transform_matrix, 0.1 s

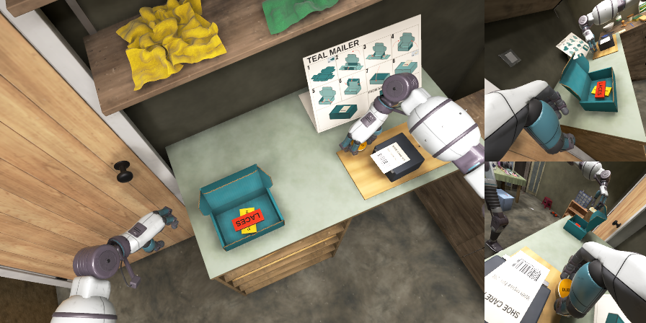R 806 -250 67, 0 1 -100, -19 98 1, 45, tips 21 19 153, 30 80 155, 6 87 155. L 695 443 177, 10 -10 -99, -67 73 -14, 45, tips 21 -25 153, 30 -91 154, 6 -91 154. Base. Camera 335 148 1200, 44 0 -90, -29 -95 -15
right matrix: -0.981 -0.194 -0.004 0.806 -0.194 0.981 0.011 -0.250 0.002 0.012 -1.000 0.067; gripper: 0.045; thumb: 0.021 0.019 0.153; index: 0.030 0.080 0.155; middle: 0.006 0.087 0.155
left matrix: -0.733 -0.674 0.095 0.695 -0.680 0.727 -0.096 0.443 -0.004 -0.135 -0.991 0.177; gripper: 0.045; thumb: 0.021 -0.025 0.153; index: 0.030 -0.091 0.154; middle: 0.006 -0.091 0.154
base: 0.000 0.000 0.000

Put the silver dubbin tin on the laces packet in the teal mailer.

right matrix: -0.981 -0.194 -0.007 0.806 -0.194 0.981 0.013 -0.250 0.004 0.014 -1.000 0.113; gripper: 0.029; thumb: 0.023 0.036 0.151; index: 0.029 0.069 0.152; middle: 0.006 0.080 0.153
left matrix: -0.733 -0.674 0.095 0.695 -0.680 0.726 -0.096 0.443 -0.004 -0.135 -0.991 0.176; thumb: 0.022 -0.025 0.153; index: 0.030 -0.090 0.154; middle: 0.006 -0.090 0.154
